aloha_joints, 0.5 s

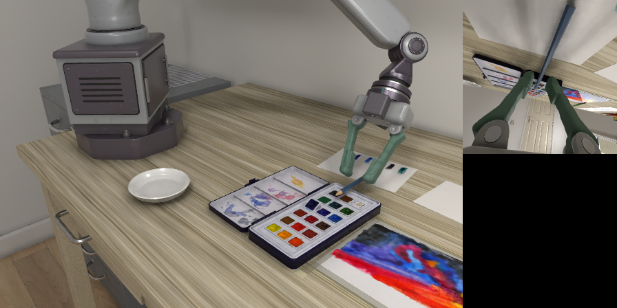R joints 12 84 48 -35 70 -45, 451 -216 786, -37 -46 -80, 79 -62 -1, 23. Camera 295 -799 1098, -8 90 -43, 100 8 -3
[0.213, 1.471, 0.843, -0.603, 1.217, -0.792, 0.23]

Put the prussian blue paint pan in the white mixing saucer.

[0.381, 1.263, 1.165, -0.475, 0.980, -0.836, 0.26]
